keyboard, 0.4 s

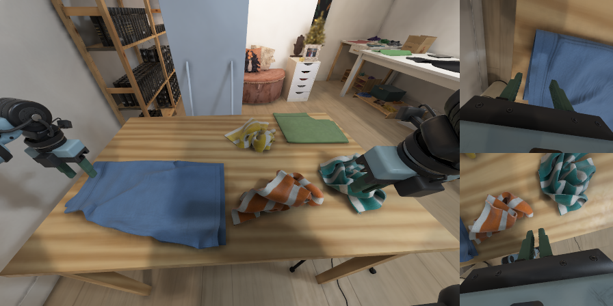R 283 277 191, 1 97 26, 100 0 -4, 11. L -474 382 314, -1 100 0, 100 1 3, 56. Base. Head -6 43. Camera 717, 0 68 73, 100 0 0

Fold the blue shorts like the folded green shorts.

L> f26
